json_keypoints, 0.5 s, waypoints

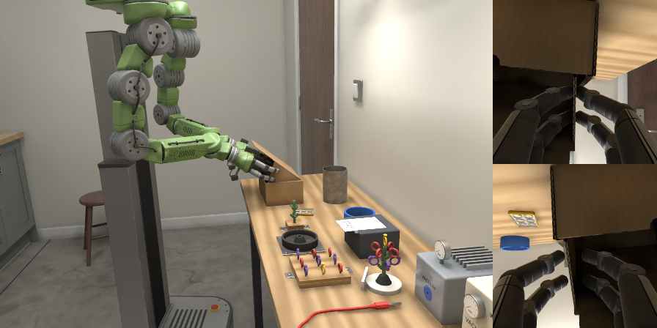R 437 -20 925, 87 15 -47, -14 99 6, 20, tips 18 -20 146, 18 17 146, -18 17 146, -18 -17 146. L 403 154 925, 86 18 -47, -23 97 -7, 0, tips 18 6 147, 18 -7 146, -18 -7 147, -18 7 146. Base. Camera 490 -1425 1315, -10 96 -24, 99 9 -5
{"right": {"points": [332.6, -37.8, 981.3, 439.8, -39.5, 923.9, 434.3, 0.2, 926.5], "thumb": [18.3, -19.7, 146.1], "index": [18.4, 16.5, 146.1], "middle": [-18.4, 17.0, 146.2], "ring": [-18.4, -17.2, 146.2]}, "left": {"points": [299.3, 132.7, 981.4, 400.5, 163.7, 924.0, 405.2, 144.3, 925.3], "thumb": [18.4, 6.2, 146.7], "index": [18.4, -7.4, 146.1], "middle": [-18.4, -7.0, 146.5], "ring": [-18.4, 6.8, 146.0]}, "base": [0.0, 0.0, 0.000]}

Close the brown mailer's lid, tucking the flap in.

{"right": {"points": [296.4, -42.4, 1002.8, 403.8, -51.0, 944.3, 397.0, -1.8, 945.7], "thumb": [18.3, -22.8, 146.7], "index": [18.4, 22.4, 146.1], "middle": [-18.4, 22.8, 146.5], "ring": [-18.4, -22.8, 146.4]}, "left": {"points": [299.2, 132.6, 981.1, 400.6, 163.5, 923.9, 405.3, 144.1, 925.2], "thumb": [18.4, -5.5, 141.2], "index": [18.4, 7.4, 138.9], "middle": [-18.4, 9.2, 138.5], "ring": [-18.4, -7.3, 138.8]}}
